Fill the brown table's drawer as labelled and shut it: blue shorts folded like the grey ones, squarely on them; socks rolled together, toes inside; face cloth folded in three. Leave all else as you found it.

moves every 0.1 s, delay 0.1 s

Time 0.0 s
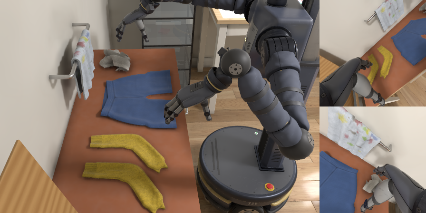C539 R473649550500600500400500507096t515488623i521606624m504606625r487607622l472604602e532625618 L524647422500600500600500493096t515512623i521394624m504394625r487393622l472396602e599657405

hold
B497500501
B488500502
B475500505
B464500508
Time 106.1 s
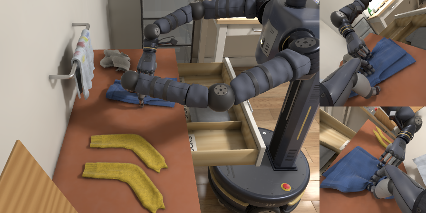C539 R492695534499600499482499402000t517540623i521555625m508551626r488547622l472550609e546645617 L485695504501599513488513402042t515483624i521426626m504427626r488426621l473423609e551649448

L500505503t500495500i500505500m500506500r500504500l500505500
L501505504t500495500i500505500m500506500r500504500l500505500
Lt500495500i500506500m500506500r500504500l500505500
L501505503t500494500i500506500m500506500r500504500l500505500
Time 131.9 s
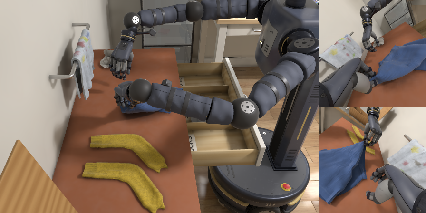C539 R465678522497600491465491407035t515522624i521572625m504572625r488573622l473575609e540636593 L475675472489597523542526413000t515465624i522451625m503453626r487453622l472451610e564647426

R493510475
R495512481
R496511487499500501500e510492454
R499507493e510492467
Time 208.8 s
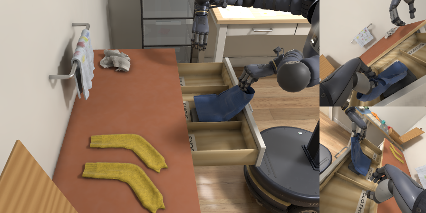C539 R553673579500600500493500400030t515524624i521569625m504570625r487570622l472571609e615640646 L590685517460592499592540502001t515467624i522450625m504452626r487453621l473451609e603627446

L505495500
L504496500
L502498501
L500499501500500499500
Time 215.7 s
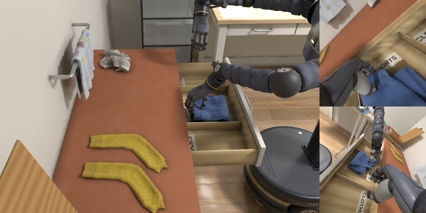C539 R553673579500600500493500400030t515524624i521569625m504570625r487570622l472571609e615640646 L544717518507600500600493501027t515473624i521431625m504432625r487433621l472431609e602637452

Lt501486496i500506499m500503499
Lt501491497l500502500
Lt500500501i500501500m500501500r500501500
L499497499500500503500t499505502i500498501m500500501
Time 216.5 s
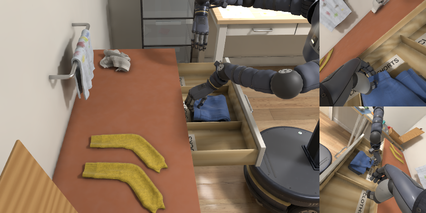C539 R553673579500600500493500400030t515524624i521569625m504570625r487570622l472571609e615640646 L543715518496600500600504501016t515465623i521434625m504434625r487437621l472436609e602637450

L499494500500500509500
L498494500500500509500t500507501i500499500m500499500r500494500l500494500
L499494500500500509500e501500498
hold
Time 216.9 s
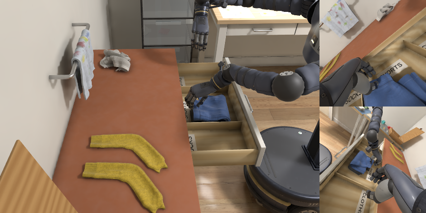C539 R553673579500600500493500400030t515524624i521569625m504570625r487570622l472571609e615639646 L541712518481598500598519501023t515472624i521433625m504433625r487434621l472432609e603638448

hold
L499500500500500500500
hold
L501498500t500502500i500498500m500498500r500498500l500498500
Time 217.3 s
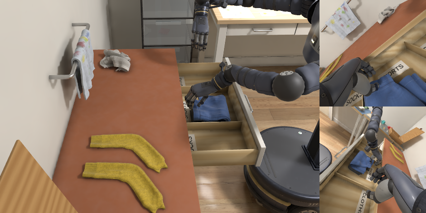C539 R553673579500600500493500400030t515524624i521569625m504570625r487570622l472571609e615639646 L541711518480598500598520501025t515473624i521433625m504433625r487432621l472430609e603638448

R500499500 L503493499
R500497499500501500500 L505485499500499499500t500502500m500498500
R500495498500502500500 L508473499500498498500
R499494497500503500500 L511463498500497498500e501476493
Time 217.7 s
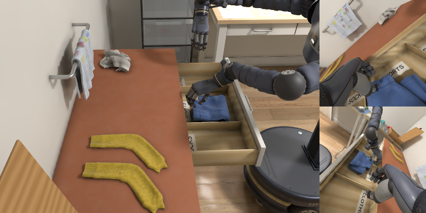C539 R553672579500600500492500400030t515524624i521569625m504570625r487570622l472571609e615639646 L543707518481598500598519502029t515475624i521431625m504431625r487430621l472428609e603637447

R500492496500503500500 L513459496500496497500e502473492
R500490495500503500500e500497500 L514458494500496495500e504473491
R500489494500503500500e498495499 L514458491500495494500e505474490
R501489493500503500500 L514458487500495494500e508476487
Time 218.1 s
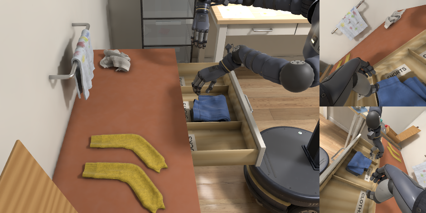C539 R552668577500600500487500401030t515524624i521569625m504570625r487570622l472571609e615638646 L549689516486599499599514508029t515475624i521431625m504431625r487430621l472428609e605626444

R502488492500503500500 L516459485500495495500e510476486
R502487492500503500500 L517461483500494495500e511478485
R502486492500503500500 L518463481500494495500e513479484
R502487491500503500500 L518466479501495495500
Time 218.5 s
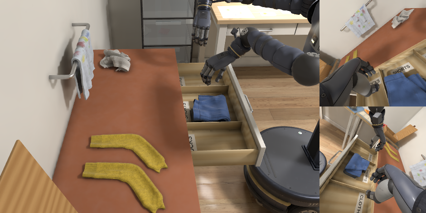C539 R553662573500600500482500402030t515524624i521569625m504570625r487570622l472571609e613635645 L557670508494600499598506517029t515475624i521431625m504431625r487430621l472428609e610613436

R502487491500504500500 L519468478501495496500
R502487491500504500500 L518471478500495496500
R502490493 L514480483500496497500
R501494496500501500500 L509489489
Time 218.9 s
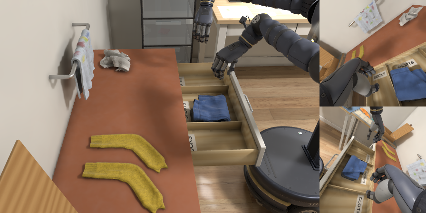C539 R554658570500600500477500403030t515524624i521569625m504570625r487570622l472571609e612633644 L564658500499600500597501524029t515475624i521431625m504431625r487430621l472428609e616609430

L504495495500499499500
hold
R501500500
hold
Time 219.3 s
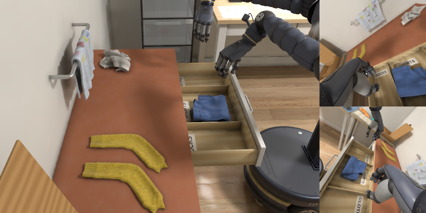C539 R554656569500600500477500403030t515524624i521569625m504570625r487570622l472571609e612632644 L566656498500600500597500525029t515475624i521431625m504431625r487430621l472428609e618608427

B500500501
B501500506
B503500516
B504500528
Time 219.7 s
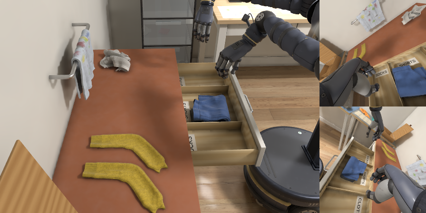C539 R554656568500600500478500402030t515524624i521569625m504570625r487570622l472571609e611632644 L566656497500600500597500526029t515475624i521431625m504431625r487430621l472428609e619608427

R499500498 L499500498 B506500538
L500500498 B507500547
B509500555
R500500499 L501500499 B510501562
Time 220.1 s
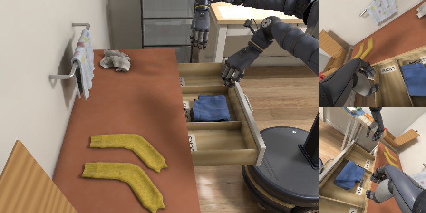C539 R548656549500600500490500400030t515524624i521569625m504570625r487570622l472571609e598632634 L569656481500600500593500538029t515475624i521431625m504431625r487430621l472428609e629608419

B511501569
B511501573
B512501576
B512501578
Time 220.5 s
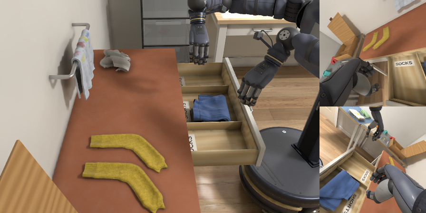C539 R544656513500600500514500401030t515524624i521569625m504570625r487570622l472571609e570632604 L581656451500600500581500559029t515475624i521431625m504431625r487430621l472428609e656608405

B512501579
B512501578
B512501576
B511501572
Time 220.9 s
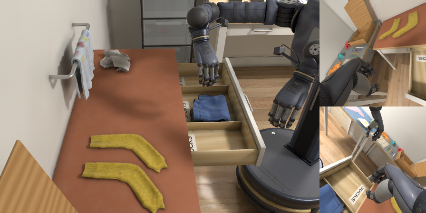C539 R548657481500600500535500406030t515524624i521569625m504570625r487570622l472571609e556632580 L597656428500600500567500574029t515475624i521431625m504431625r487430621l472428609e676608399

B510501566
B509501560
B508501552
B507501543
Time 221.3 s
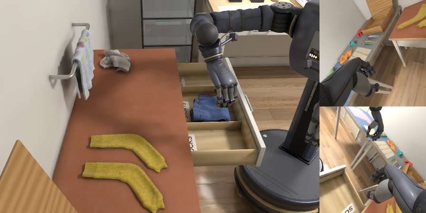C539 R557656453500600500553500415030t515524624i521569625m504570625r487570622l472571609e546632550 L616656411500600500551500586029t515475624i521431625m504431625r487430621l472428609e700608398

B506501533
L499500501 B504500523
R499500502 B502500513
L499499501 B503500505
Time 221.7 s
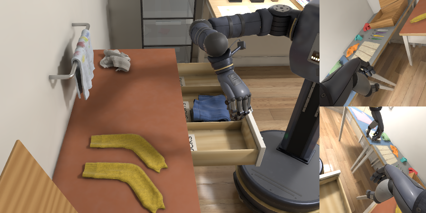C539 R563657440500600500560500420030t515524624i521569625m504570625r487570622l472571609e542632532 L626657404500600500543500590029t515475624i521431625m504431625r487430621l472428609e713608399

L499499501 B510500501
B522500499
B535500499
B546500499
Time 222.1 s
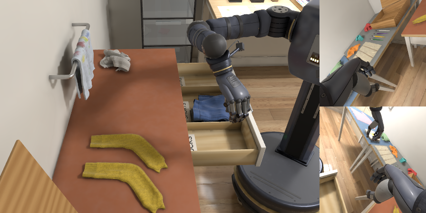C539 R560656435500600499561500420030t515524624i521569625m504570625r487570622l472571609e539632528 L622656399500600500542500591029t515475624i521431625m504431625r487430621l472428609e711608396

B554500499
B560500499
B563500499
B564500500
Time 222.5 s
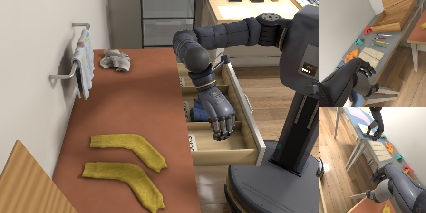C539 R545656416500600500561500420030t515524624i521569625m504570625r487570622l472571609e525632511 L607656380500600500542500591029t515475624i521431625m504431625r487430621l472428609e697608378

B562500500
B557500500
B549500500
B540500500
